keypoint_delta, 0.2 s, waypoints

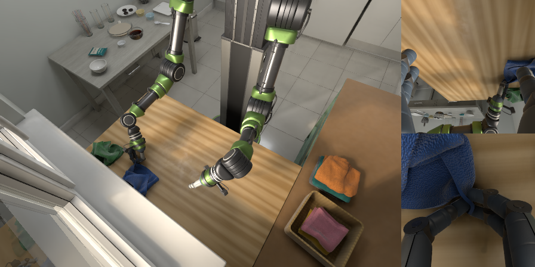R -414 1007 468, -27 88 -38, -83 -1 56, 0, tips 0 -6 142, 12 7 145, -12 7 144. L -36 822 303, -23 91 34, -82 1 -57, 126, tips 0 73 146, 12 -71 147, -12 -71 147. Base. Camera 1833, -6 85 53, 100 7 0

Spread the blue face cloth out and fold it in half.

R503492504501499498501499498t500514492i500488495m500489495 Lt500499500i500500500m500500500 B500500500
